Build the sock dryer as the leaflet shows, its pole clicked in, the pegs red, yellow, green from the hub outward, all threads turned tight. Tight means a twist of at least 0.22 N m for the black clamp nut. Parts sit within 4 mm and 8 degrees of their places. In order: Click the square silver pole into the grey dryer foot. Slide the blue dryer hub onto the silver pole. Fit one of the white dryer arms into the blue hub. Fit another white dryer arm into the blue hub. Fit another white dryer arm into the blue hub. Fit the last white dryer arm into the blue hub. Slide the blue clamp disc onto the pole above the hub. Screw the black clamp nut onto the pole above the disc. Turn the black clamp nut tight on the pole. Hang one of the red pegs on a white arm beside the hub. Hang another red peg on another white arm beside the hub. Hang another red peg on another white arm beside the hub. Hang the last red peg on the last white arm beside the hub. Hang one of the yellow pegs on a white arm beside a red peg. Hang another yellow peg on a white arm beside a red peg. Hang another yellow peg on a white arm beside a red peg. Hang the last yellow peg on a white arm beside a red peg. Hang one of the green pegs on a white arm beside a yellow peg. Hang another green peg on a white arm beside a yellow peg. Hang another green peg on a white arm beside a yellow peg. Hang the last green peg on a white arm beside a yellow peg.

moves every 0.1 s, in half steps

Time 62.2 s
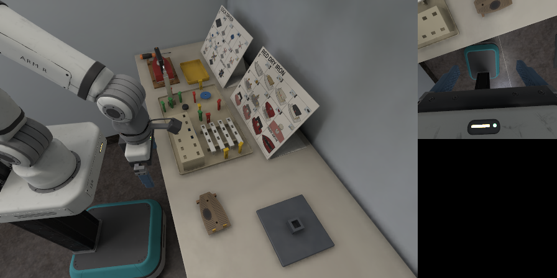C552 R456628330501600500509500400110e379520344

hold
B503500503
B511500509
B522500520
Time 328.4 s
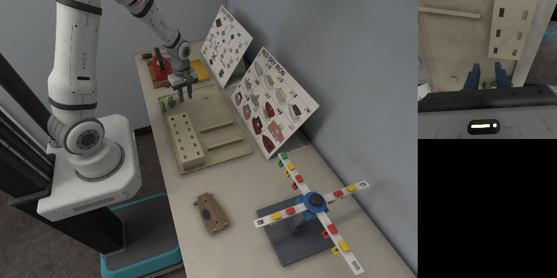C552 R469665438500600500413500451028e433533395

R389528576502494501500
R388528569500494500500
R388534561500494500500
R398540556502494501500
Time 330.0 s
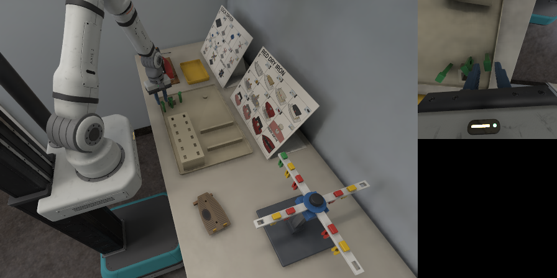C552 R436687458500600500414500450028e422545419

hold
hold
R500500500
R500500500500500500472
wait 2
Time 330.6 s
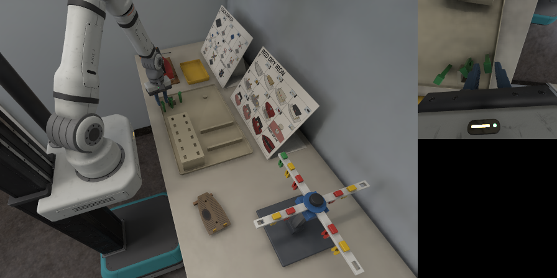C552 R436689458500600500414500450028e423546420

hold
hold
hold
hold
hold
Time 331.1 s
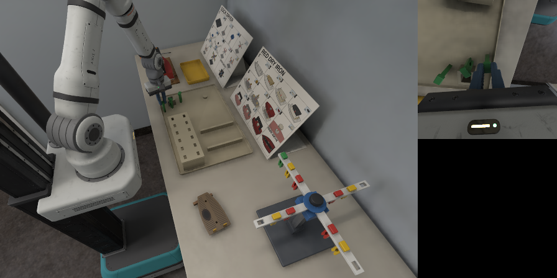C552 R436688458500600500414500450013e423546420

R501480498
R503458497
R528432486500494500500
R556422471500488500500
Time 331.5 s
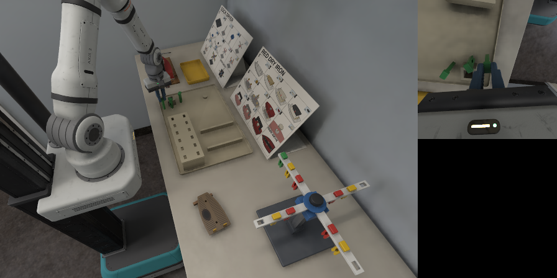C552 R438681457500600500414500448013e422541414

R589428454500480500500
R607444441500476500500
R614458431498472499500
R613464422498472499500
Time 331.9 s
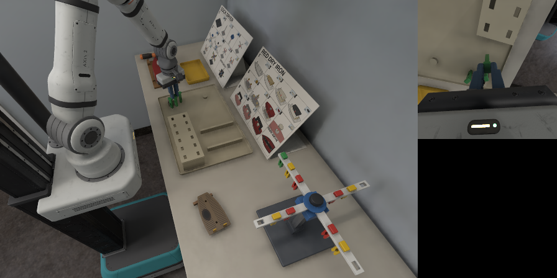C552 R458668445500600501424500435013e429534400

R609464415498472499500
R603466408500472500500
R599468403501472498500
R592470396499472497500
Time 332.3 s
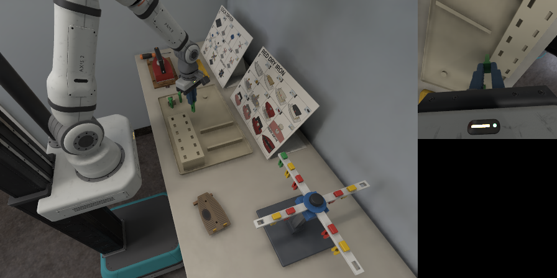C552 R479661426500600501438501422013e435531387

R585468392498472499500
R580468388498472499500
R574470382498472499500
R565470376498472499500
